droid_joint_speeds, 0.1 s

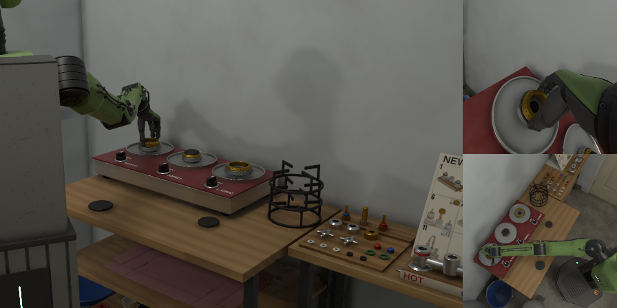R joints 53 31 38 -63 24, 647 -546 919, -6 -4 -100, 69 -72 -1, 67, tips 15 6 125, 24 88 125, 7 88 125, -10 43 56. Torso joints 726. Base. Camera -1465 71 1559, 87 -39 -30, -41 -91 2

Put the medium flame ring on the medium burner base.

[0.01, 0.00, -0.06, 0.07, 0.00, 0.44, -0.005, -0.100, 0.005, 0.005, 0.055, 0.000, 0.000, 0.055, 0.005, 0.000, 0.000, 0.000, 0.000, 0.000, 0.000, 0.00]
